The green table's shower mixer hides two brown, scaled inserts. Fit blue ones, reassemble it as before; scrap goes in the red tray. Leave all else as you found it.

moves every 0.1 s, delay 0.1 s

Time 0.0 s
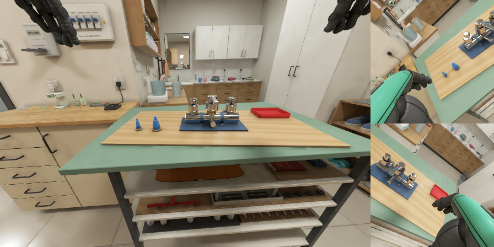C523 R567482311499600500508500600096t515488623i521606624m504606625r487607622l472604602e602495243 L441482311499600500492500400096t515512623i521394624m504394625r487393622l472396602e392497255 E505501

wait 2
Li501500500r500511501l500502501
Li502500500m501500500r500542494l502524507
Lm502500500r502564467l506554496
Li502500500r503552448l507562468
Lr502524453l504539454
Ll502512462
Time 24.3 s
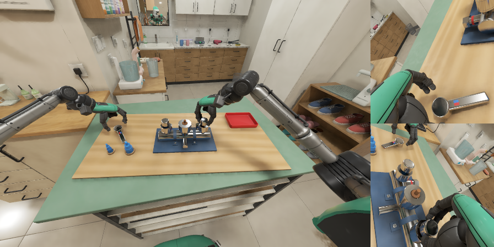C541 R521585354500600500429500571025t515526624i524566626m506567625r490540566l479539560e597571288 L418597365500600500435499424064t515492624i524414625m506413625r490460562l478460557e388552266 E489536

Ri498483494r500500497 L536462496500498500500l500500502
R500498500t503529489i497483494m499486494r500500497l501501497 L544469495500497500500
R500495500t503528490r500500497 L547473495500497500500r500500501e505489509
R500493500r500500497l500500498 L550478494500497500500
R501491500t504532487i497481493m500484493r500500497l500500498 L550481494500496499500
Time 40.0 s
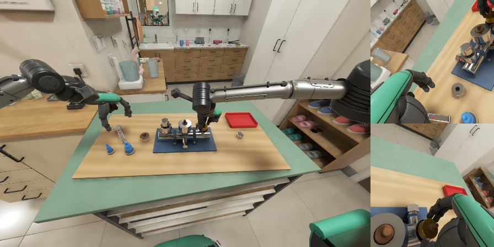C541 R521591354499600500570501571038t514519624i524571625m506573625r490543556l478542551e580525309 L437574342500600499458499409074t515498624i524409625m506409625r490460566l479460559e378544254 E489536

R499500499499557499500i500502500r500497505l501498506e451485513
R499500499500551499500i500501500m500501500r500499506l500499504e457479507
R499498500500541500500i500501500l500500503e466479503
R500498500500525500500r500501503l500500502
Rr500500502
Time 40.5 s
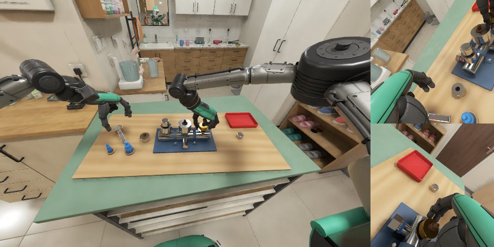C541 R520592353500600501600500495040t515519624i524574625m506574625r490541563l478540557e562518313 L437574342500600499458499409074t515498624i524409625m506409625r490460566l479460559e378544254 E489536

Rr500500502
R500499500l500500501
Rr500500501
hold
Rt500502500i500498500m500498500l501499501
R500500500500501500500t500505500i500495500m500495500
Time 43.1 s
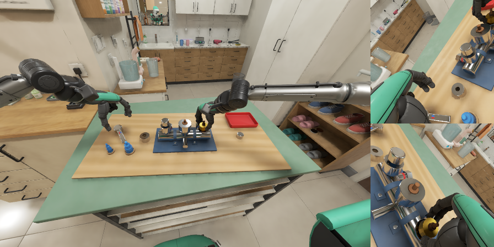C541 R521591353501600500435500576029t516525624i524570625m506569625r490542556l478541551e605522290 L437574342500600499458499409074t515498624i524409625m506409625r490460566l479460559e378544253 E489536

R501500500499460500500
R501500500499458500500
R501500500499455501500
R501500500499451500500
R500500499499445500500
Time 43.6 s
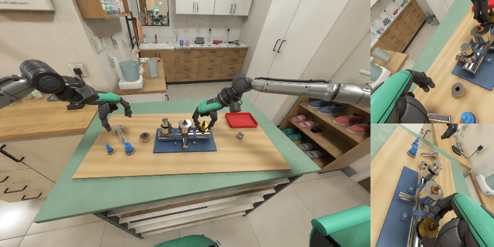C541 R521591354501600501402501522029t515525624i524570625m506569625r490542556l478541551e603527294 L437575342500600499458499409074t515498624i524409625m506409625r490460566l479460559e378544254 E489536

R500499499499441500500e460507531
R500499499499440500500
R500499500499440499500
R499499499500440499500t500511497i500492498r499501499e445502526
R499499499500440498500t500510498m500494497
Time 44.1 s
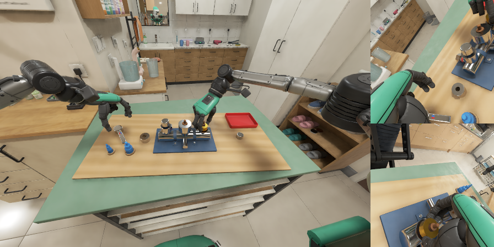C541 R521592354499600500428500431029t514525624i524569625m506569625r490542556l478541551e584532308 L437575342500600499458499409074t515498624i524409625m506409625r490460566l479460559e378544254 E489536

R500498499500441498500t500512497m500494497
R500498500500447498500t501515497m500493498e460497509
R500498500500457499500t501516496m500493498
R500498500501472499500t501517496i499492498
R500498499500487499500m500492497
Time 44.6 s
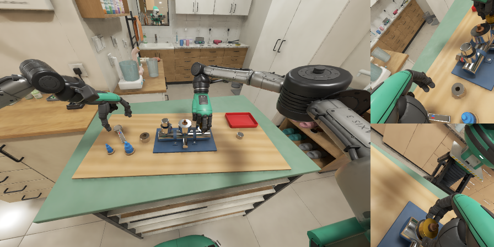C541 R520591353500600500513500401029t514524624i525568625m506568625r489543556l478541551e563531314 L437574342500600499458499409074t515498624i524409625m506409625r490460566l479460559e378544254 E489536

hold
hold
R500499499
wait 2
R500499500
Rt502516496i498492498
R500499499
hold
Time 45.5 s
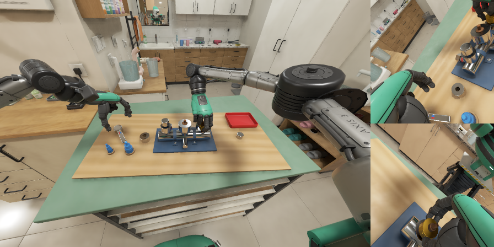C541 R520591353500600500524499403029t514524624i524568625m507568625r489543556l478541551e561531315 L437574342500600499458499409074t515498624i524409625m506409625r490460566l479460559e378544254 E489536

hold
Rt502515497m499493498
R500498500500501500500t501507499i500497499m500497499
R500498500500504500500t500499500i500501500m500501500
R500498500501509501500
R500499500501523501500t500498500i500502500m500501500
R501500500500538501500t500498500i500502500m500502500
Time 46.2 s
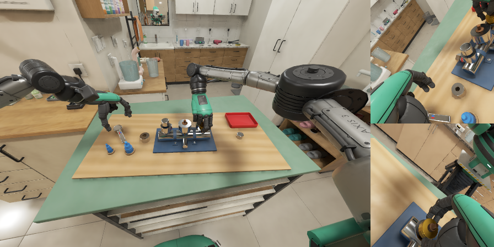C541 R520591353500600500518500402032t514522624i524570625m507570625r489543556l478541551e562531315 L437574342500600499458499409074t515498624i524409625m506409625r490460566l479460559e378544254 E489536

R501500500500550501500t500497500i500503500m500502500e534502493
R501500500500555501500t500498500
R501500500500558501500t501499500m500502500r500498504l500500503e550496482
R502500499500559501500i500501500m500502500r500499504l500499503
R501499499500559501500r500498507l501498506
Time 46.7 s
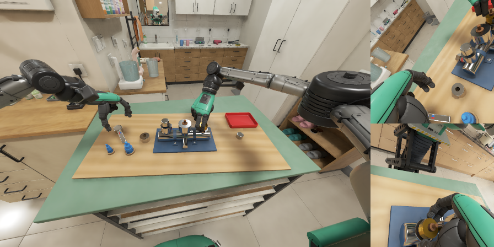C541 R520591354501600500441501419038t514520624i524573625m507572625r489542556l478541552e579532310 L437575342500600499458499409074t515498624i524409625m506409625r490460566l479460559e378544254 E489536

R501500499500558502500e549496470
R501500500500558502500r500500504l500500503
R501500500501557501500r500500502l500500502
R500499499501553501500r500500502
R500499499501547501500e518487481
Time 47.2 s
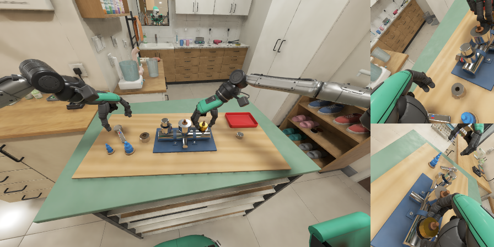C541 R521591354501600499401501515039t515520624i524574625m507574625r490541564l478540558e603528294 L437574342500600499458499409074t515498624i524409625m506409625r490460566l479460559e378544254 E489536

R500500499501543501500r500500502l501500501
R500500499501542501500
R499501498500541501500e504502498
R499500499500544500500e499513504 Le500502500
R499500500500550500500
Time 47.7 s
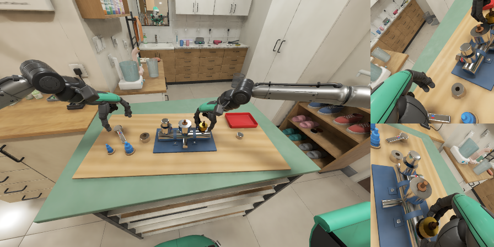C541 R521591353500600500432500573039t515519624i524574625m507574625r490540566l479539559e606525290 L437574342500600499458499409074t515498624i524409625m506409625r490460566l479460559e378544254 E489536

R499498501501555500500
R499500500501557500500
R499500500500558499500
R499500500500558499500e452495533
R499500500500559499500e449491530
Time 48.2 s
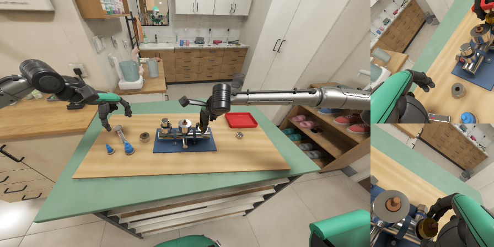C541 R521591354499600500527500596039t515519624i524574625m507574625r490541566l479539559e592527303 L437574342500600499458499409074t515498624i524409625m506409625r490460566l479460559e378544254 E489536

R499499500500559499500
R499499499499558499500e450497521
R499500498498558499500e451487515
R500499498499555499500e454477509
R500498499500547499500e460477505
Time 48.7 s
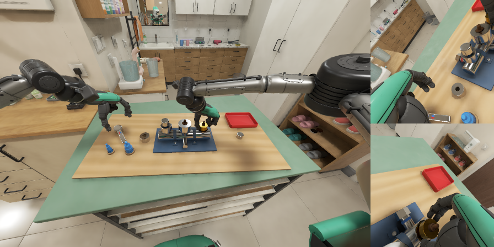C541 R520591353499600500595501530039t515519624i524574625m507574625r490541566l479539559e568521312 L437574342500600499458499409074t515498624i524409625m506409625r490460566l479460559e378544254 E489536

R500498499500533500500e474486502
R499499500499517500500
hold
hold
hold
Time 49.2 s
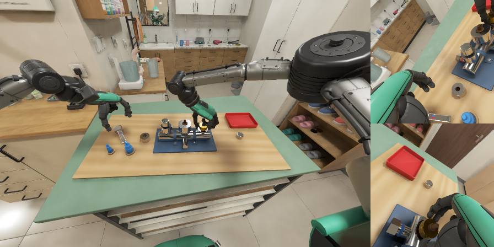C541 R520592354500600500600500491039t515519624i524574625m507574625r490541566l479539559e561518313 L437575342500600499458499409074t515498624i524409625m506409625r490460566l479460559e378544254 E489536

R500499499500500500500t500502500i499498500m500498500
R500499499500501500500t500505500i499496500m500495500
Ri500496500
R500500500500500500500t500504500i500496500m500495500
R500500500500498500500t501500500i500501500m499500500
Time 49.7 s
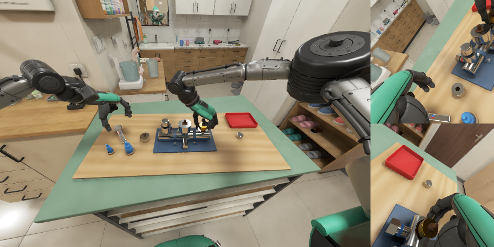C541 R520591353500600500600500490032t515523624i524570625m507569625r490541566l479539559e561518313 L437575342500600499458499409074t515498624i524409625m506409625r490460566l479460559e378544254 E489536

R500500500500494500500t501506499i499498499m500498499r500500499
R501500500500482500500t501513497i499494499m500495498r500500497l500500497
R501500500500469500500t501517496i499492499m500493498
R502500500500456500500r500500497l501500497e524488492
R502500500500447500500t501517496i499492498m500492498r500500497l501501498
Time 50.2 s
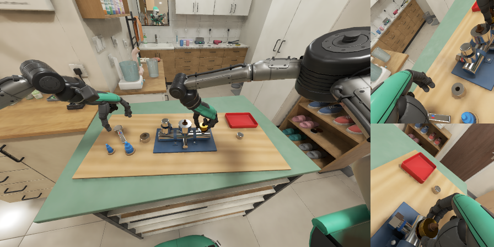C541 R520591353500600500596500529029t515525624i523569625m506568625r490540563l479540557e567515311 L437575342500600499458499409074t515498624i524409625m506409625r490460566l479460559e378544254 E489536

R502500500500442500500l501501498e539487484
R502500500500440499500t500517496r500500497l500500498
R501500500500440499500l500500498
R501500500499440500500r500501497l500500498e554516475
R501500500499442500500
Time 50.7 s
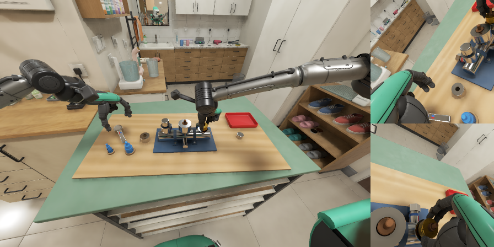C541 R520591353501600499526500597029t516525624i523569625m506568625r490540559l479540553e590514301 L437574342500600499458499409074t515498624i524409625m506409625r490460566l479460559e378544254 E489536

R501501500500443501500r500501497l500501498
R501500500500447501500e536521475
R502501499500451501500
R502501500500454501500t499516496r500501499l500501499
R502500500500456501500
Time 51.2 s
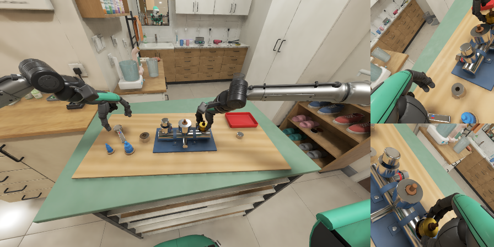C541 R521591353501600500447500585029t516526624i523570625m506569625r490541557l478541551e604521292 L437574342500600499458499409074t515498624i524409625m506409625r490460566l479460559e378544254 E489536

R501500500499459500500e501504500
R501500500499459500500
R501500500499457500500e490507512
R501500500499454501500
R500500500499450500500
